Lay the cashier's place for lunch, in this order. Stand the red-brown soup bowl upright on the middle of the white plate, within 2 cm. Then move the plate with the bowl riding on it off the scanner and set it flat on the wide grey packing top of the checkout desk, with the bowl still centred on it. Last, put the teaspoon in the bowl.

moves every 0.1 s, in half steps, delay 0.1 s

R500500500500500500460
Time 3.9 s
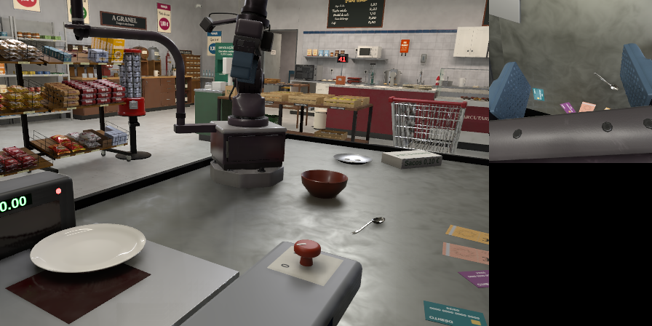C514 R500509464486598489512512599094e506441542

R503502503500498500460
R506506508498494501461
R514512514500488503500
R522518520499480506500
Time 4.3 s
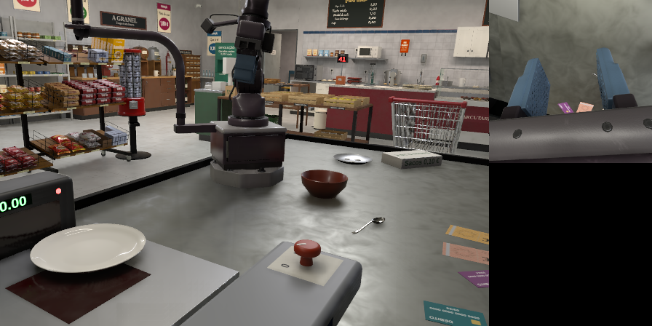C514 R501510466485598488509513599042e506441543

R530524530498474507500
R538528539498468507500
R542532541499464508500
R542534541499464508500
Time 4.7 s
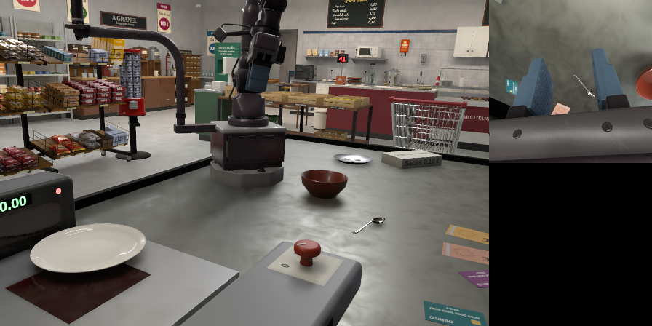C514 R508516473483597484487514598042e507439548

R543534542498464507500
R541532544498464507500
R541532544499464508500
R543534542498464510500
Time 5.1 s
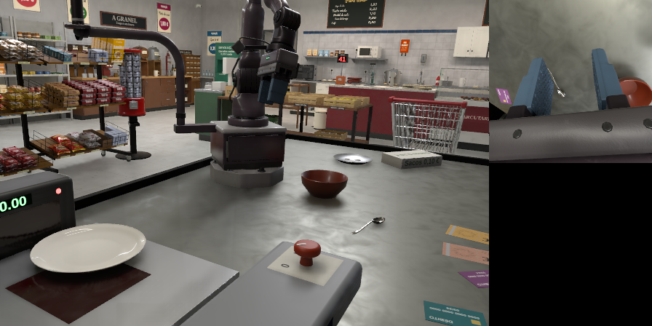C514 R517523482483596478459514590042e508438555

R543534542496464508500
R543534542498464507500
R543534542499464508500
R543532542499464508500
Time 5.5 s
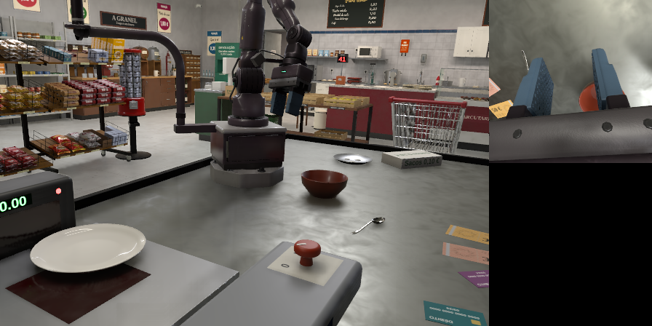C514 R527531491483594471435512575042e508438558

R543532542499464508500
R545534541499464508500
R545534541498464507500
R543534542498464507500
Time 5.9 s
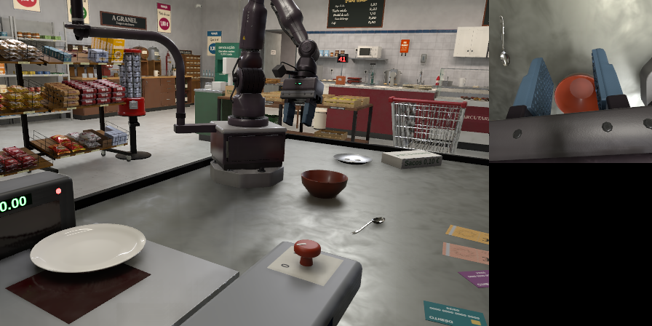C514 R537538501486593465416507554042e510438558

R543534542499464508500
R544534544499464508500
R544534544498464507500
R543534542498464507500
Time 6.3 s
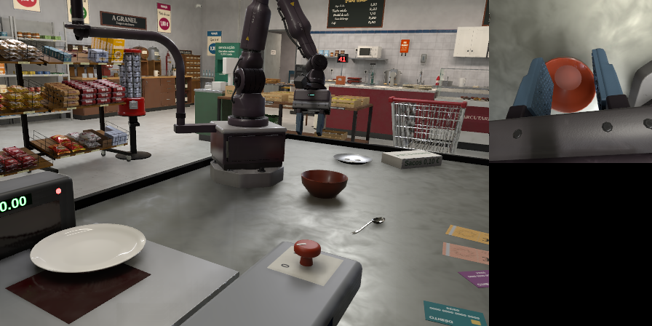C514 R547546512491591460403502526042e516439552

R543534542499464508500
R544534544498464510500
R544534544498464510500
R546534542498464507500
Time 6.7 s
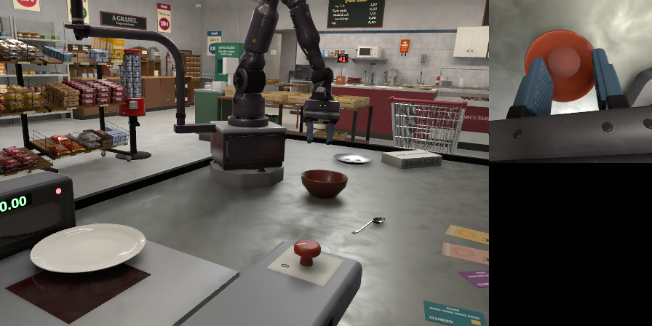C514 R557554521496590457400495498042e525443546

R545534541498464507500
R543534542499464508500
R544532544499464508500
R544532544498464507500
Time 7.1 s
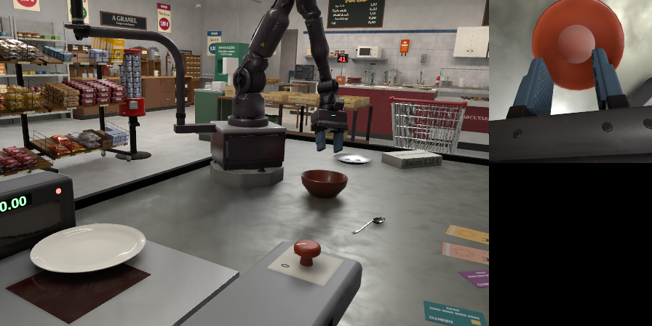C514 R565560529502589455404489474042e534447542

R539530540498468507500
R533526533499472506500
R525520524499478506500
R516512516500486503500
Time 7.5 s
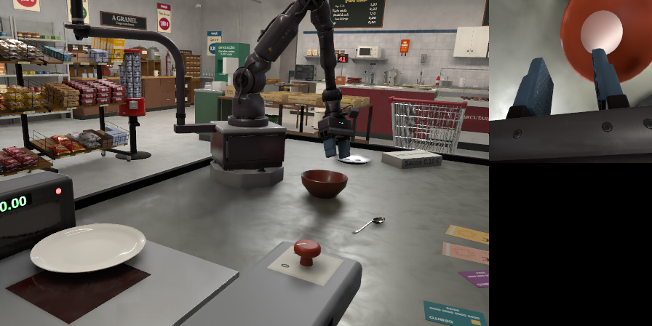C514 R574567538508589455413484453042e545454541

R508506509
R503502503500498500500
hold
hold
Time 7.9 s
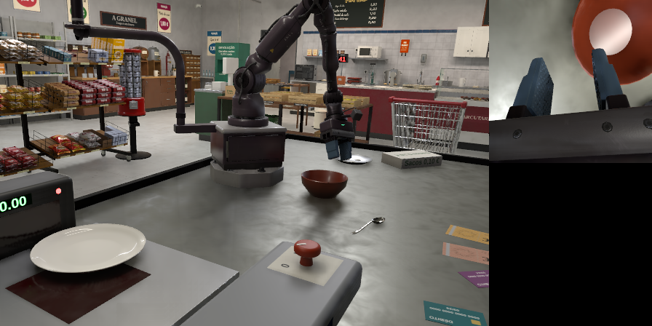C514 R575568539509589455416483449042e548456541

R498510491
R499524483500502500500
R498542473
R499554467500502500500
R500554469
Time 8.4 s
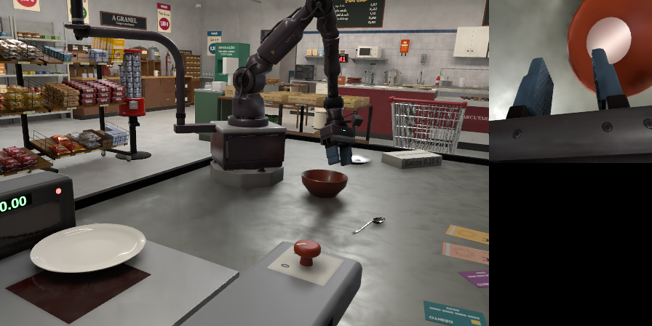C514 R575573536509589455415483450042e552460538

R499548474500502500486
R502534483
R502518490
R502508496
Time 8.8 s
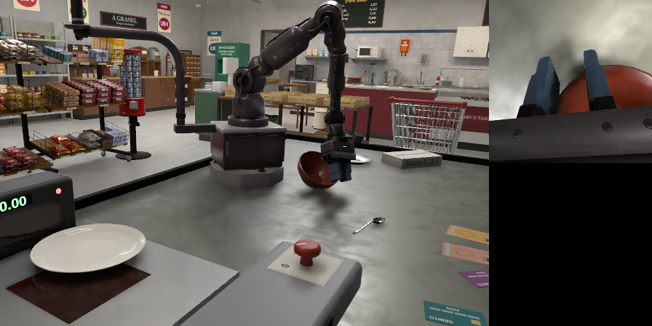C514 R575583530508589455415483451028e557469533

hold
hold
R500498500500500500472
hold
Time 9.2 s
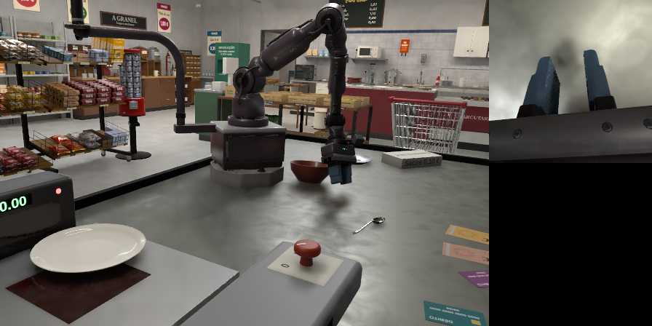C514 R575584530508589455415483451028e558470532

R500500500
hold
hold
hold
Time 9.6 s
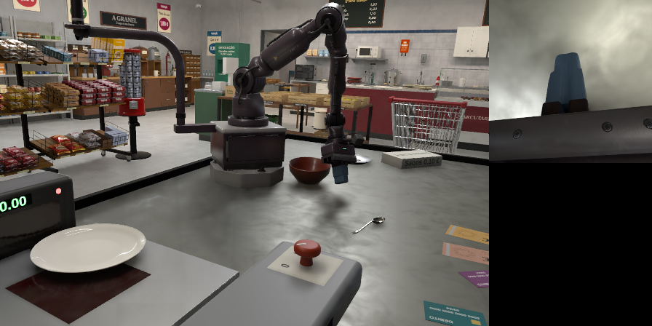C514 R575584530508589455415483451000e558469532

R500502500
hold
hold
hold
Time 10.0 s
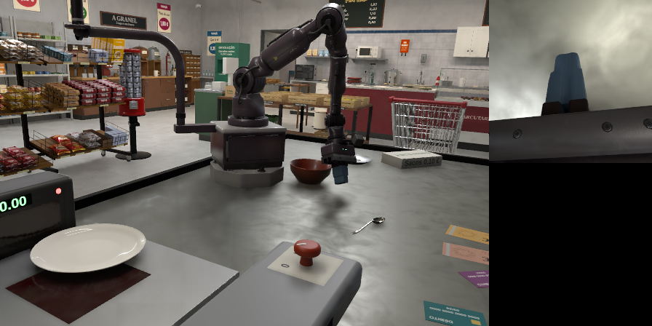C514 R575584530508589455415483451000e558470532

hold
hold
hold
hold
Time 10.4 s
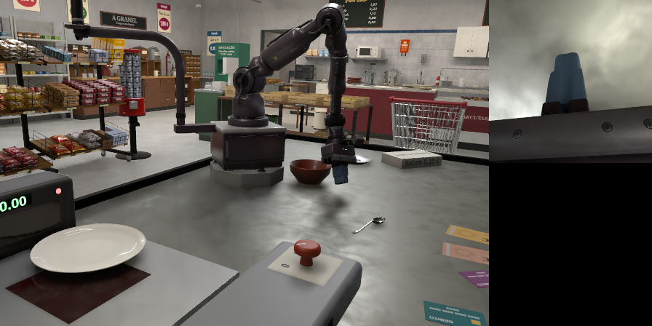C514 R575584530508589455415483451000e558470532

R500490503500500500540
R499478508500502500540
R500464518499506498538
R497452531497512500500
R494448549497516500500
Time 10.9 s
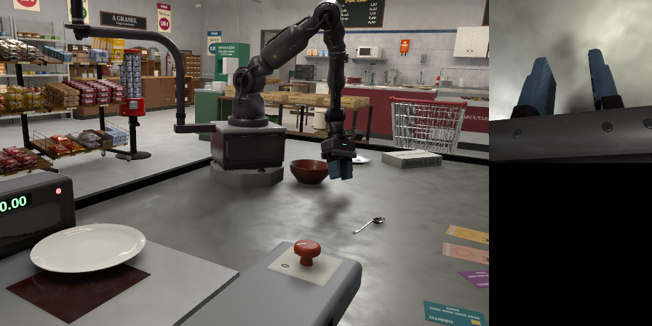C514 R575580532508589455413483453042e556466535

R494452568496518498500
R494468586494520499500
R493484597494522499500
R492496593496520498500e532518538
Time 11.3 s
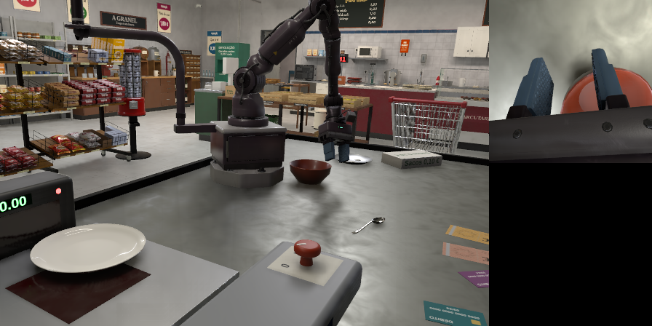C514 R574570546502587451408483465042e554459545

R493504579496516498500e535528523
R495506556497512500500e527528511
R498504535500508500500e518520503
R498502517e508510501
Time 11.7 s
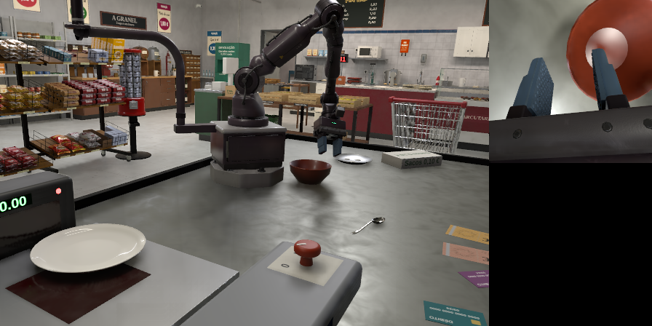C514 R572570563497586448404483478042e561464551

hold
hold
R502500499
hold
hold
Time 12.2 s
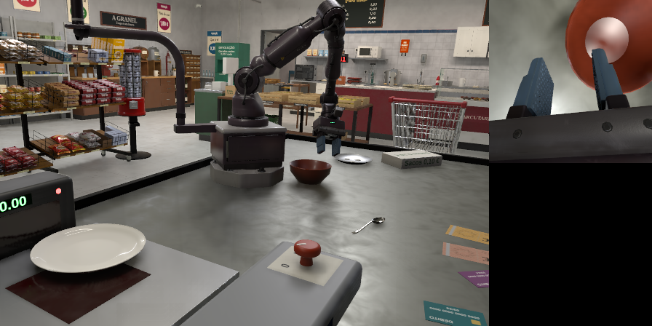C514 R572570565496586449404483479042e562465551

R503500500
hold
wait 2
R499510496
R498522491500498500500
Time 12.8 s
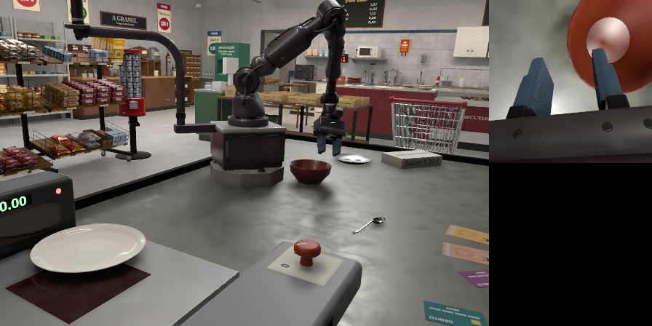C514 R572570565496586449404483479042e562465551

R494536484e519530489
R494546477500498500500e525546471
R497546474e523546471
R498540476500500500486
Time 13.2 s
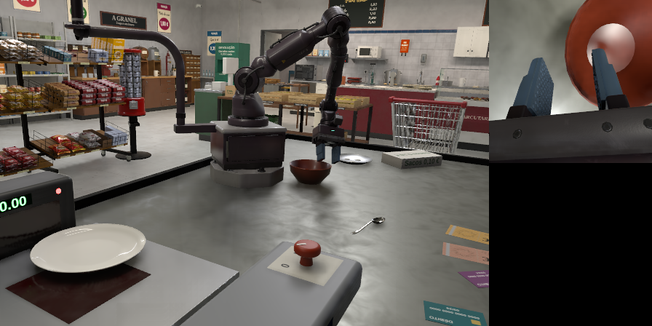C514 R572577562496586449404483478042e566472548

R499528483
R501514492
R500506497
hold
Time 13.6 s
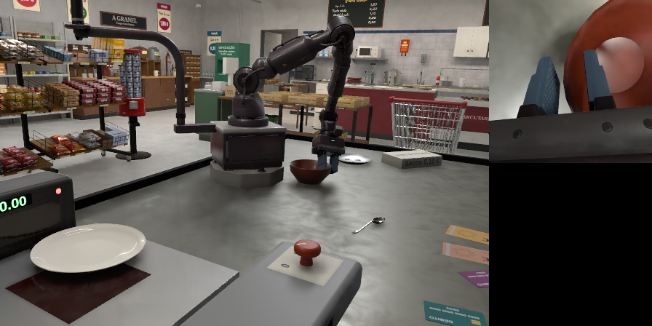C514 R571584558496586449404483478028e569477546

hold
R500498500500500500472
hold
R500500500
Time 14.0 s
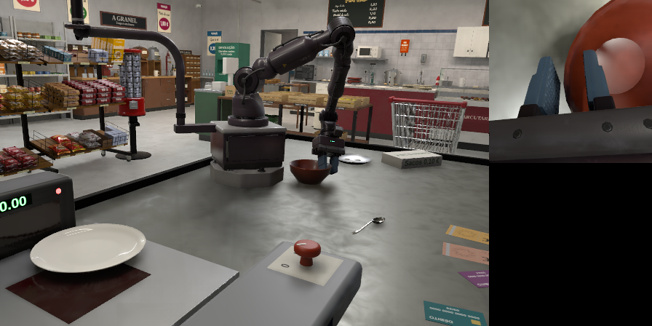C514 R571584558496586449404483478017e569477546

hold
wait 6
R497500500
hold
hold
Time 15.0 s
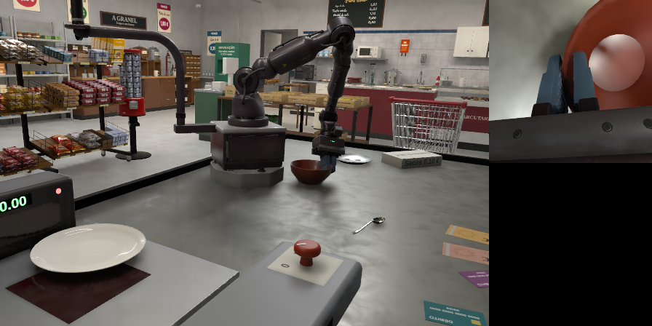C514 R571584558497586449404483478010e569477546

hold
R500496500
R503488497
R507476489500502500500
R510466481500504500500
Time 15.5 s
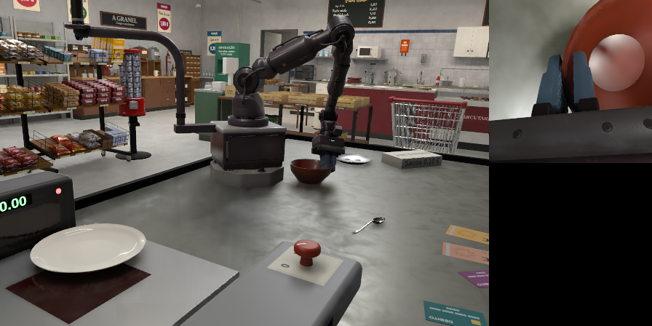C514 R571583558497586449404483478010e568476545

R514458467498506501500
R514454452498508501500
R508460438500510500500
R499470430500510500500
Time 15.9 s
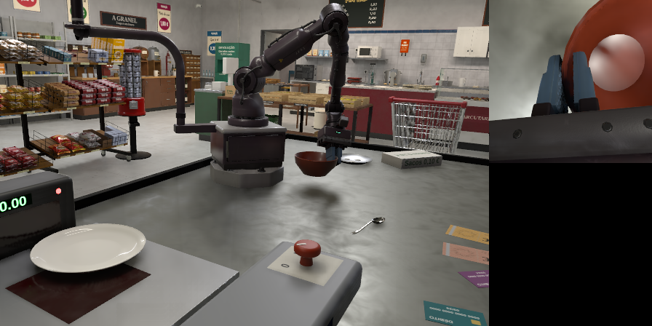C514 R574574551494586449403483482010e561468541

R485480426498510501500
R474490422498512501500
R466496422500512500500
R462498423500512500500
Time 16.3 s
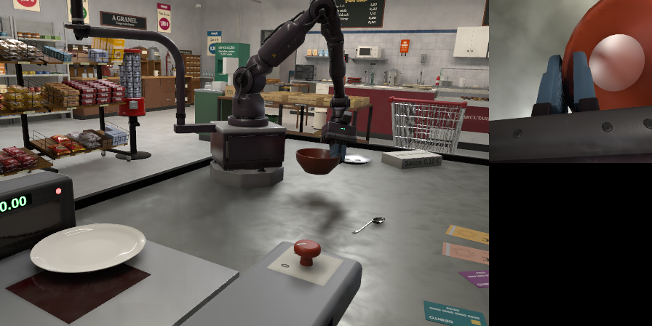C514 R572570535490586450402483490010e551462534

R457498424498512501500e461492465
R456498422498512501500e459492466
R452498420500512503500
R449498420500512503500
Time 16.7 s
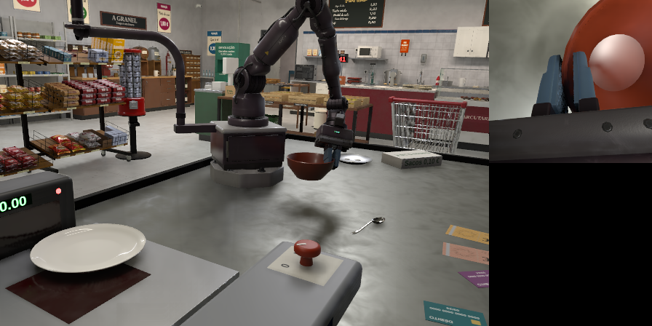C514 R563570517486586451401484499010e542459527

R447498421500510500500
R445498421500510500500
R442498421498510501500
R441498419498510501500
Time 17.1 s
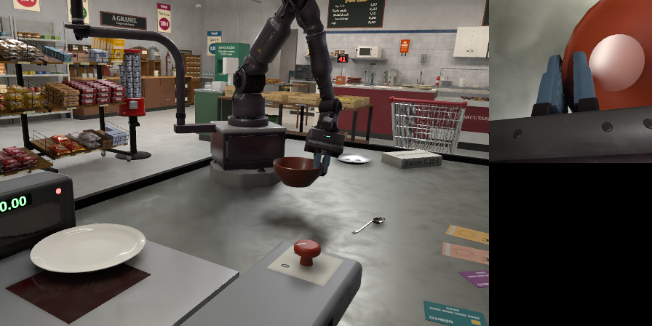C514 R551570499482586452402483507010e533458522

R438498419498510501500
R435498422500510500500
R432498424500510500500
R429498424498510501500
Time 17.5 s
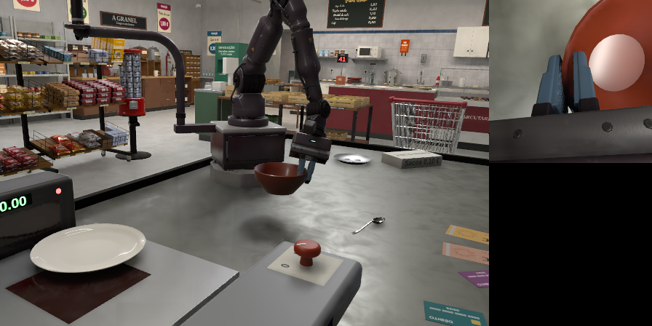C514 R537570482479586454402484515010e525458517

R427498425500510503500
R426498427501508502500
R421498428500508500500
R419498427498508501500
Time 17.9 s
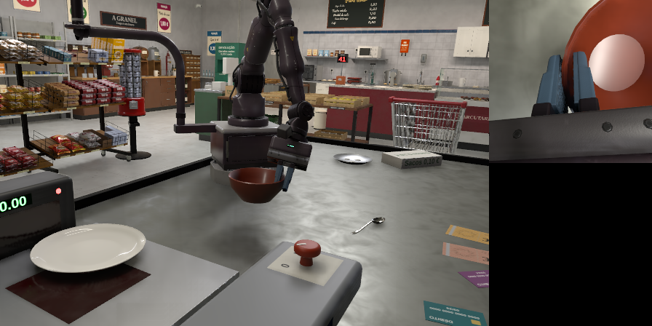C514 R521570465475586456404483521010e517459513

R417498431498506501500
R415498433498506501500e455520477
R414498434501506502500e448524478
R411498437501506502500e446526480
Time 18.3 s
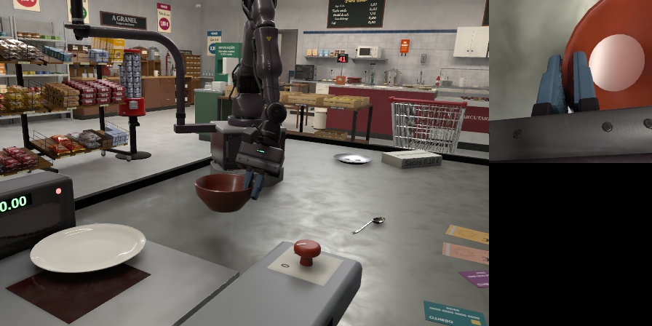C514 R501570447473586456405483527010e505465507

R409498441498504501500e441528482
R409498443498504501500
R407498445
R405498446500502500500
